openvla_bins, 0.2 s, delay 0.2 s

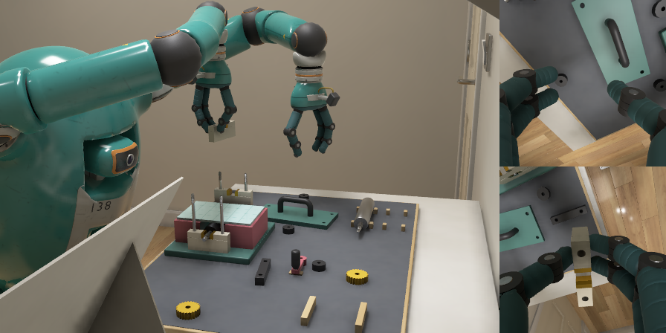R -78 -92 1358, 3 96 27, -81 -14 57, 10, tips 0 -15 145, 12 12 146, -12 13 146. L 131 -42 1340, 2 96 28, -80 18 -57, 45, tips 0 32 145, 12 -31 147, -12 -31 147. Base. Camera 1285, -2 -96 -27

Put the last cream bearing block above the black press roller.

126 136 106 130 155 137 0 128 128 128 128 128 128 128 128 128 142 138 123 129 154 136 92 128 128 128 128 128 128 128 128 128 128 128 128
